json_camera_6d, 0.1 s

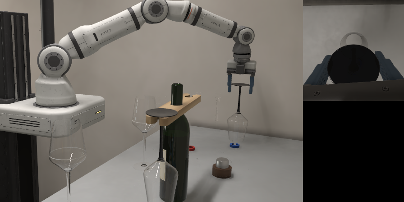R 367 -47 1429, 3 95 32, 94 9 -34, 75. Base. Camera 1241, 2 -98 -19
{"arm": {"position": [0.367, -0.047, 1.429], "rotation": [0.347, -0.310, 0.885, 0.937, 0.085, -0.338], "gripper": 0.075}, "base": [0.000, 0.000, 0.000]}

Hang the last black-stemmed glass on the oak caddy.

{"arm": {"position": [0.357, -0.069, 1.408], "rotation": [0.347, -0.311, 0.885, 0.937, 0.085, -0.338], "gripper": 0.065}, "base": [0.000, 0.000, 0.000]}
